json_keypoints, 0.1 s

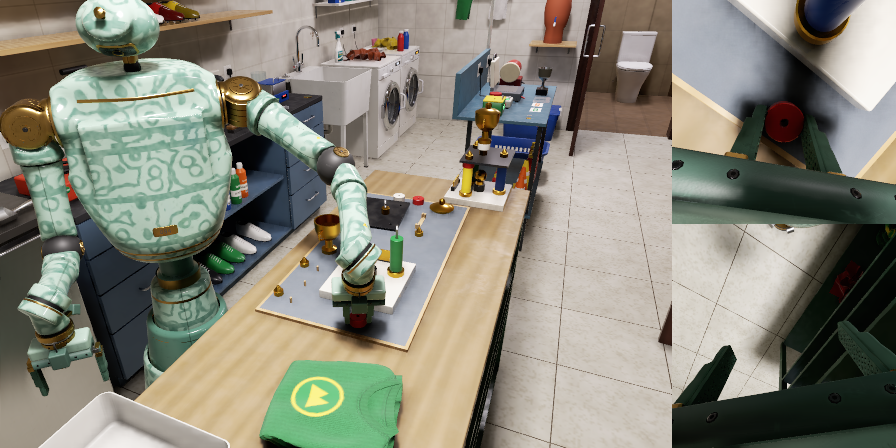R 374 -235 806, 0 0 -100, 0 100 0, 110. L 491 384 892, -28 10 -95, 31 95 0, 38. Base. Camera 1295 78 1581, -84 27 -46, 32 95 -3
{"right": {"points": [374.3, -234.8, 926.0, 374.2, -299.8, 805.9, 374.2, -169.8, 806.0]}, "left": {"points": [525.0, 372.5, 1006.0, 499.9, 411.4, 891.6, 482.1, 356.5, 891.4]}, "base": [0.0, 0.0, 0.000]}

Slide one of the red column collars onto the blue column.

{"right": {"points": [374.0, -234.8, 926.2, 374.0, -299.7, 806.1, 374.0, -169.7, 806.2]}, "left": {"points": [525.5, 372.7, 1039.5, 498.3, 405.5, 925.1, 484.5, 362.6, 924.9]}}
